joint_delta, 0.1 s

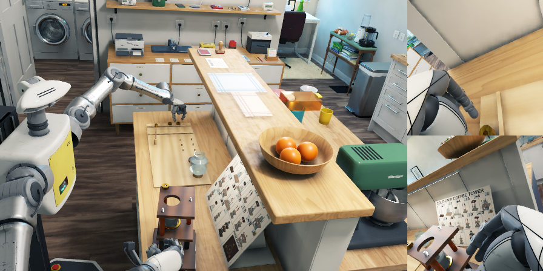R joints 20 69 3 88 -53 78 -169, 524 -359 1091, -29 82 -50, 94 33 0, 19, tips 16 33 134, 25 69 135, 6 68 135, -11 69 131. L joints 45 97 -79 67 101 -26 22, 497 876 850, 0 0 -100, -81 -59 0, 21, tips 14 -25 134, 16 -77 135, 7 -47 80, -11 -44 71. Torso joints 641. Base. Camera 591 -1080 1888, 3 86 -50, 100 1 8

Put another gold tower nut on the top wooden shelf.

R500500500500500500500501t500500500i500500500m500500500r500500500 L490491499493502512499493t501492499i501507499m500500500r500500499 B500500500
